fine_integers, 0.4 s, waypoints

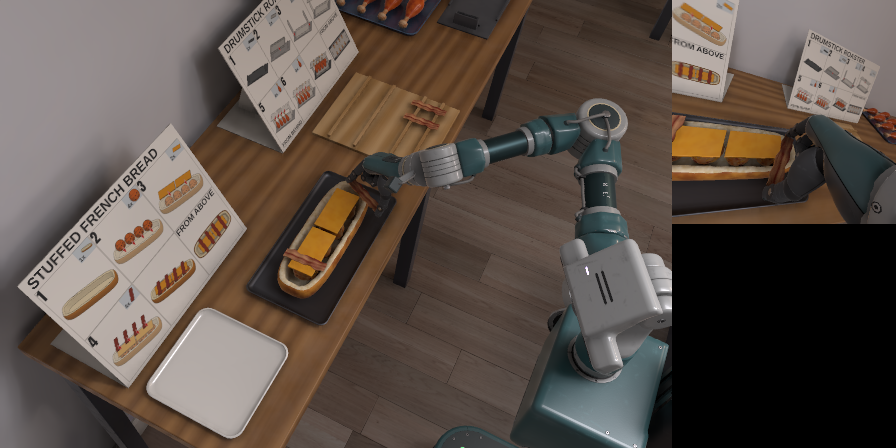R 547 -253 109, 21 19 -96, 91 -39 13, 58, tips 16 -1 125, 14 99 126, 7 45 63, -10 42 56, -22 42 51. Base. Camera 227 545 1212, 25 -52 -82, -88 -47 3
54735,-25323,10871,-25476,-17178,-4450,5766,1588,-86,12458,1401,9894,12570,670,4467,6277,-1038,4197,5585,-2201,4213,5067,0,0,0

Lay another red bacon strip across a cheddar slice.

58228,-18373,11012,-22567,-20153,-2620,4264,1629,1081,12550,1420,8903,12793,670,4468,6268,-1061,4220,5574,-2131,4131,5129,0,5,-1
